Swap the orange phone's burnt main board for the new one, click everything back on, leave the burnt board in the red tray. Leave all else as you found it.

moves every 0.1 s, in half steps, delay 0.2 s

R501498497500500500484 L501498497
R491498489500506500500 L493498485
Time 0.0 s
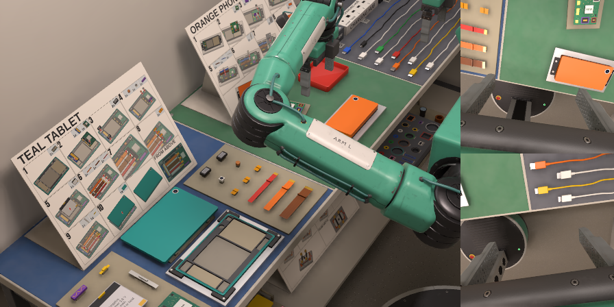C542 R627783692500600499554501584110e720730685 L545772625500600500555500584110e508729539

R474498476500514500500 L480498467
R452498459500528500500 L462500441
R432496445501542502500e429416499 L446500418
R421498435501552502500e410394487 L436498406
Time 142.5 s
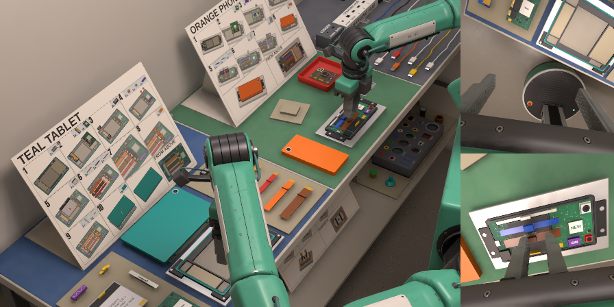C542 R570817650500600500566500575022e659754676 L493772500500600500535500594110e513741411

R517498571500590500500
R517498571501592502500
R516500570501592502500
R515506568500588500500
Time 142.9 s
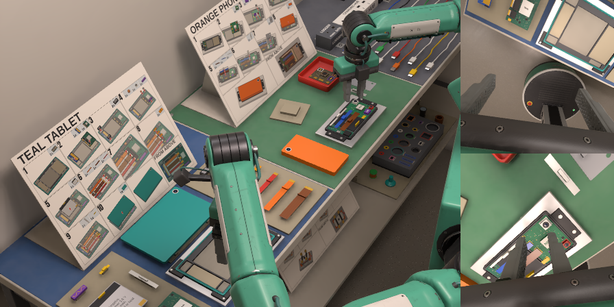C542 R574816666500600499598500519029e667764674 L493772500500600500535500594110e513741411

R514516566500584500500
R511522549502568499500
R508526528502548499500
R505518511503526501500
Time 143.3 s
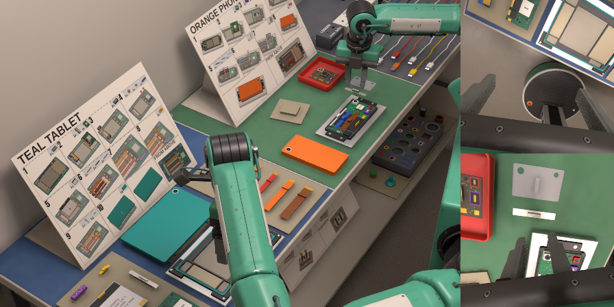C542 R577818681500600499590500457029e669768673 L493772500500600500535500594110e513741411

R504506502501510502500
hold
hold
R501498497
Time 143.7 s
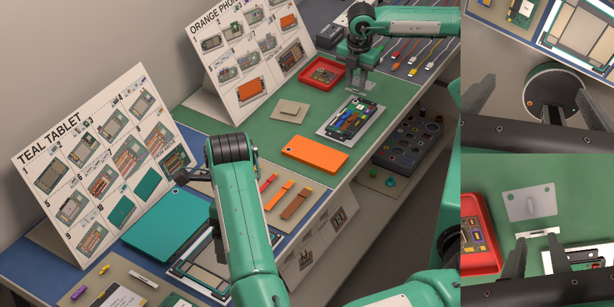C542 R578822683500600500582500443029e670769673 L493772500500600500535500594110e513741411

hold
R501502497
R502508499
R503514498
R503514498
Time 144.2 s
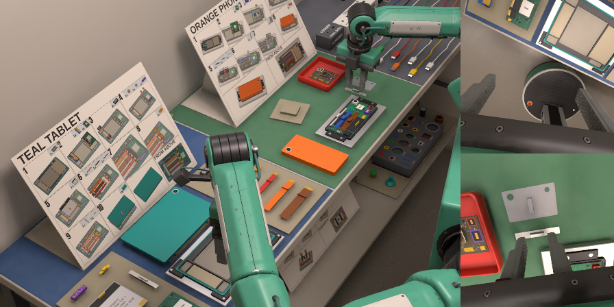C542 R577822683500600500582500443029e670769673 L493772500500600500535500594110e513741411

R502512499
R502506499
hold
R501498497500500500471
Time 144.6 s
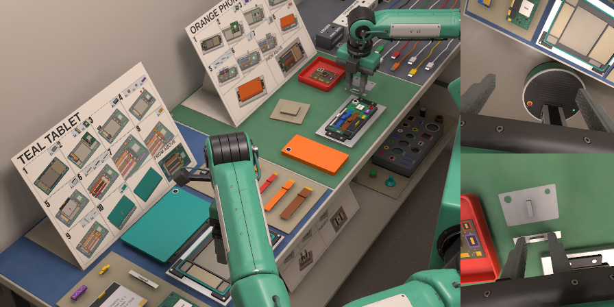C542 R578825683500600500582500443029e670770673 L493772500500600500535500594110e513741411

R501498497
hold
hold
hold
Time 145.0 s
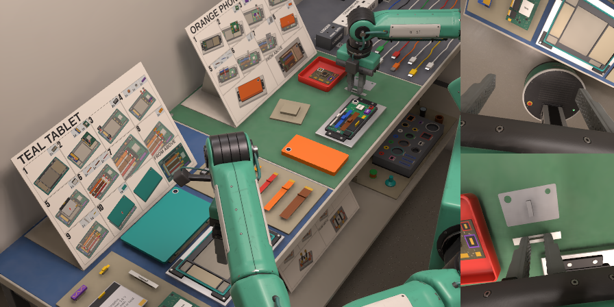C542 R578826683500600500582500443019e670769673 L493772500500600500535500594110e513741411

hold
R502496499
R502488499
R502474496
R501460483
R497448464
R493456439
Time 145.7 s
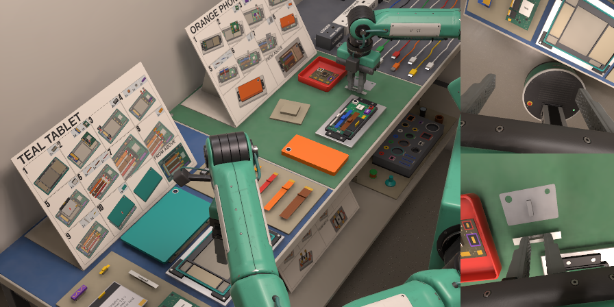C542 R578824683500600500582500443019e670770673 L493772500500600500535500594110e513741411

R490472415500502500500
R489490401
R491502400
R494514420500502500500
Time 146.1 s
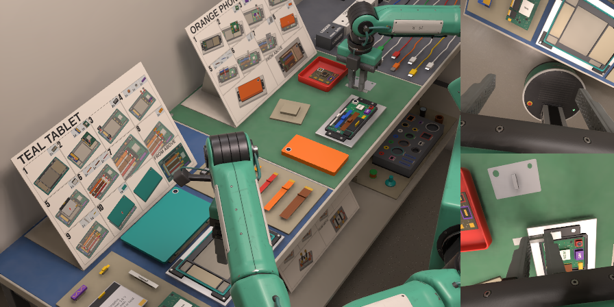C542 R576815672500600500582500443019e669767674 L493772500500600500535500594110e513741411

R495522445e481476507
R499518471e488492503
R500508488497500499500
hold
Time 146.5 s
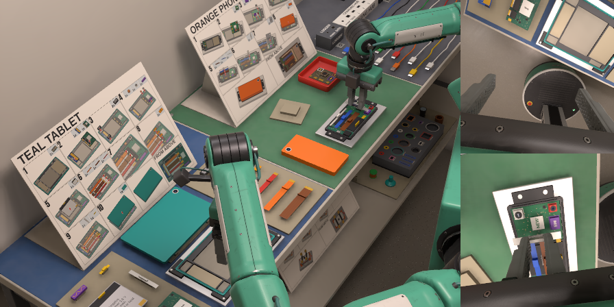C542 R574818655500600501581501442019e665761675 L493772500500600500535500594110e513741411

hold
R502502499
R502506499
R502508499
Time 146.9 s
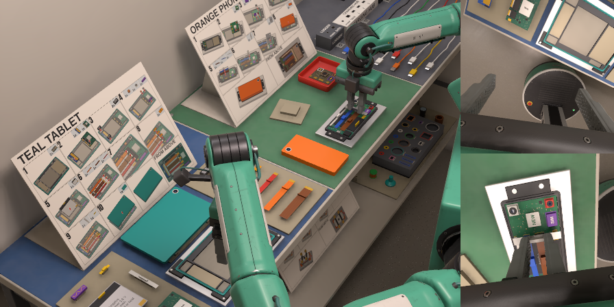C542 R574819654500600500581500442019e664761675 L493772500500600500535500594110e513741411

R502506499
R502506499501500502500
R502510499
R502514499
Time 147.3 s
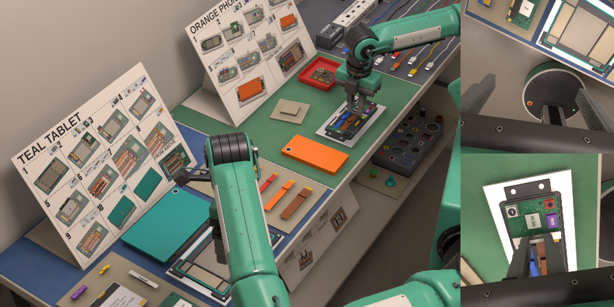C542 R574821654501600500581499442019e664761675 L493772500500600500535500594110e513741411

R502520499
hold
hold
R502510499
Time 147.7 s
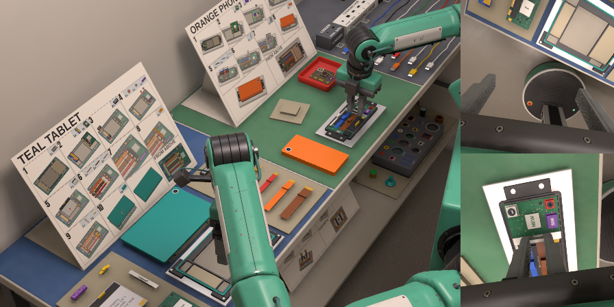C542 R574821654500600501581501442019e664761675 L493772499499600500535500594110e513741411

R502502499
hold
hold
hold
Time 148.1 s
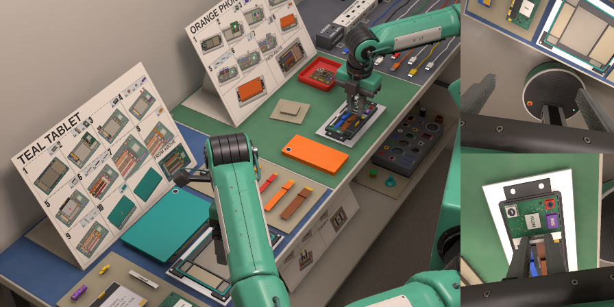C542 R574821654500600500581500442019e664761675 L493772500500600500535500594110e513741411

hold
R502498499
hold
hold
hold
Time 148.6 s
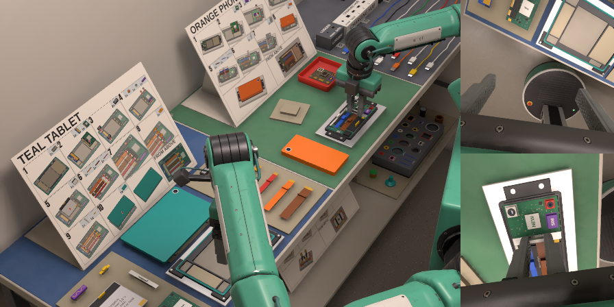C542 R574821654500600500581500442019e664761675 L493772500500600500535500594110e513741411

R502498499500500500510
hold
hold
hold
hold
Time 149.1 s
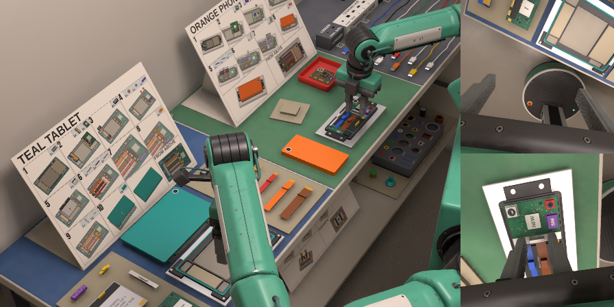C542 R574821654500600500581500442029e664761675 L493772500500600500535500594110e513741411

hold
R502496499
R502488499
R503476501
R508472521
R513476548
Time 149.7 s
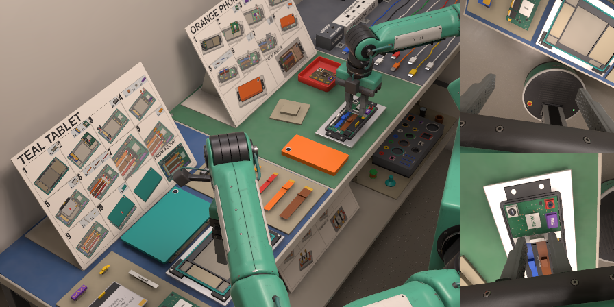C542 R574820654500600500581500442029e664761675 L493772500500600500535500594110e513741411

R518484573
R523492584500500500488
R524496590
R524498590502498499500
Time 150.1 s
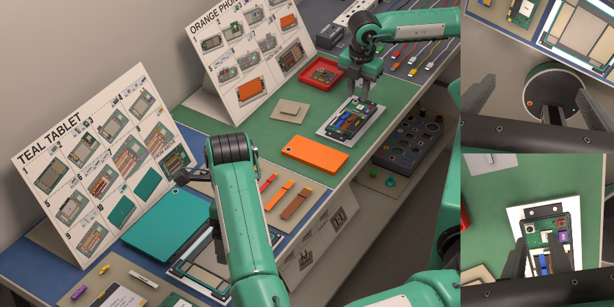C542 R577816668500600500581500442021e670769673 L493772500500600500535500594110e513741411

R523504589
R522514587
R519524566
R512530539
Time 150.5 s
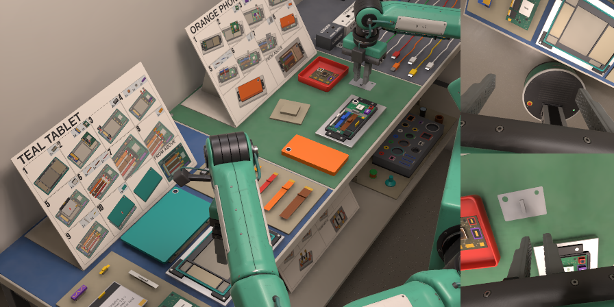C542 R581817685500600499582500442017e672774672 L493772500500600500535500594110e513741411

R506522517
hold
hold
hold
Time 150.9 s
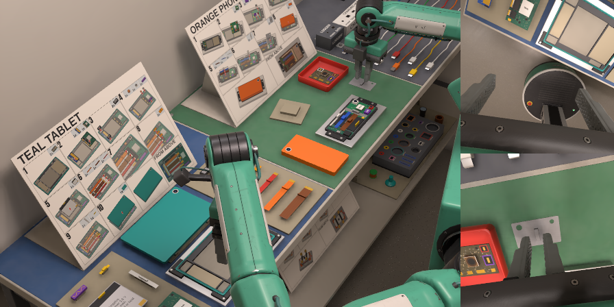C542 R584822693500600500582500442017e674776671 L493772500500600500535500594110e513741411

R502506499500498500500e503490501
R503514498
R502516499
R502512499
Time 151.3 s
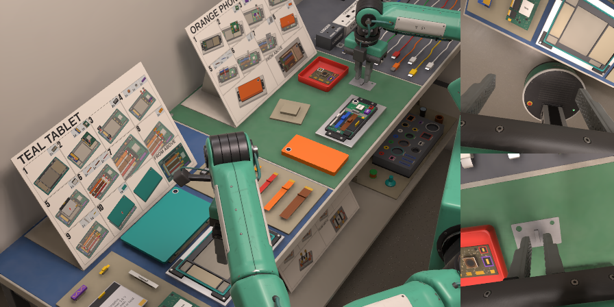C542 R584823693500600500582500443017e674776671 L493772500500600500535500594110e513741411

R502506499
R501502497
R501500497
hold
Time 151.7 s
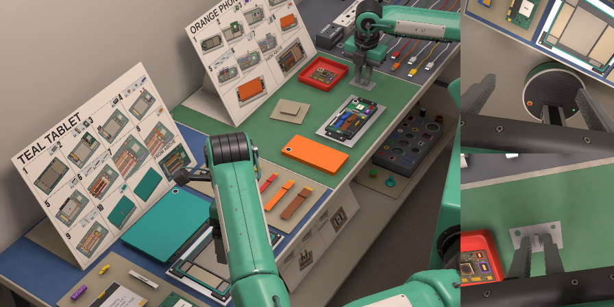C542 R584826693500600500582500443017e674776671 L493772500500600500535500594110e513741411

R502498499500500500483
hold
hold
hold
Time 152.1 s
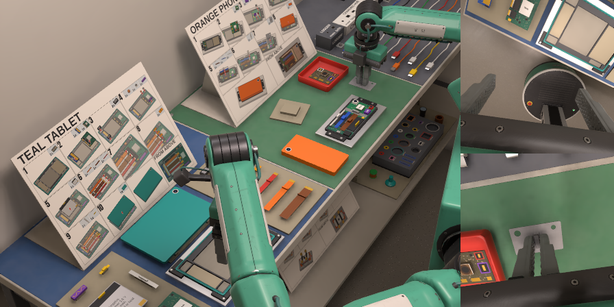C542 R584826693500600500582500443005e674776671 L493772500500600500535500594110e513741411

hold
R501496497
R501494497
R502484496
R501472495
R498456478
R495448454
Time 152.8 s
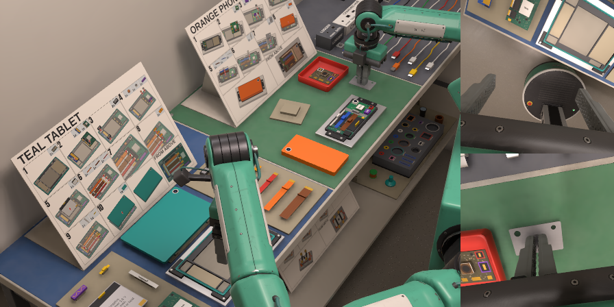C542 R584824693500600500582500443005e674776671 L493772500500600500535500594110e513741411

R489458425
R486476403500502500500
R484494393
R484504393500502500500
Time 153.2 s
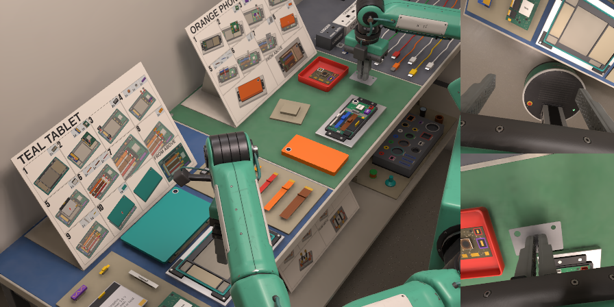C542 R582816684500600500582500443005e673775672 L493772500500600500535500594110e513741411

R488512414498502501500
R493518441
R499514471
hold
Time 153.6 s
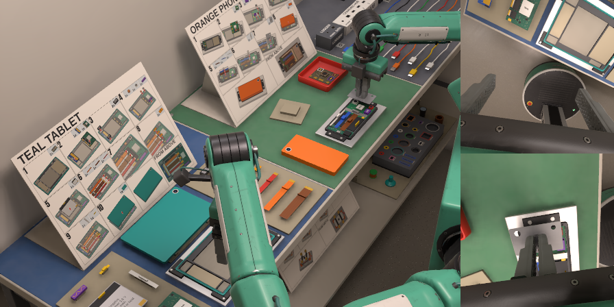C542 R579816664500600501581500442005e671770673 L493772500500600500535500594110e513741411

R501498497
hold
hold
R501502497
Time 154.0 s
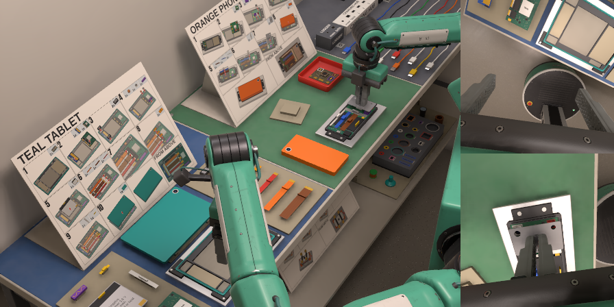C542 R578818660500600500581500441005e670770673 L493772500500600500535500594110e513741411

R501506497
R502508499
R502506499
R502508499
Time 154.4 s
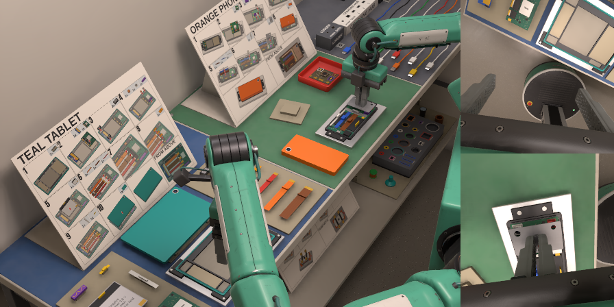C542 R578819660500600500581500442005e670769673 L493772500500600500535500594110e513741411

R502510499
R502514499
R502518499
R502518499
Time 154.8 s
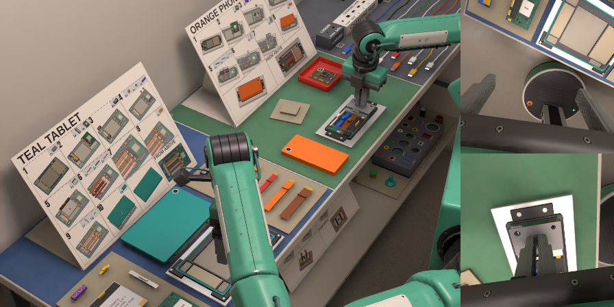C542 R578820660500600500581500442005e670770673 L493772500499600500535500594110e513741411

R501516497
R501508497
R502502499
R502500499
